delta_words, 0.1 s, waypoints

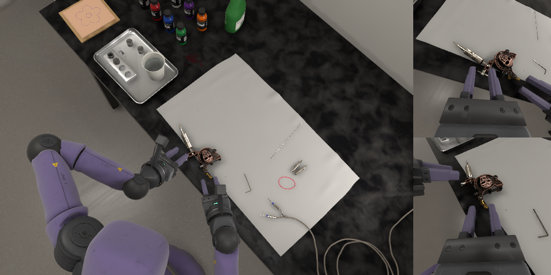R 16 1001 222, -21 41 89, 97 0 23, 24. L -69 982 298, 54 56 63, 79 -9 -60, 24. Camera 1034, 1 94 33, 100 -1 0

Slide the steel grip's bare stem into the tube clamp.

R down 1 tipaway 1 L left 5 near 9 tipaway 5 cw 13 tipleft 1
